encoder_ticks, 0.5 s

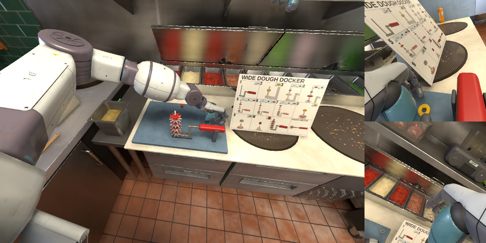R joints 112 35 -52 102 68 -112 54, 682 -125 1461, 0 0 -100, 100 0 0, 119, tips 21 -14 152, 30 130 154, 6 130 155. L joints 109 32 -119 98 98 -20 13, 671 -48 932, -19 -22 -96, -65 76 -5, 21, tips 24 -29 134, 25 -87 136, 9 -55 93. Torso joints 525. Base. Head 14 48. Camera 157 20 1499, 65 17 -74, 25 -97 0
3322,2448,1452,3207,2820,778,2665,119,21,-14,152,30,130,154,6,130,155,3285,2417,693,3159,3163,1821,2197,21,24,-29,134,25,-87,136,9,-55,93,525,0,0,2048,2213,2591

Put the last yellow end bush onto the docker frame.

3322,2447,1451,3207,2820,778,2664,119,21,-14,152,30,130,154,6,130,155,3271,2414,698,3149,3165,1823,2182,13,24,-34,134,25,-81,136,9,-55,93,526,0,0,2048,2212,2589
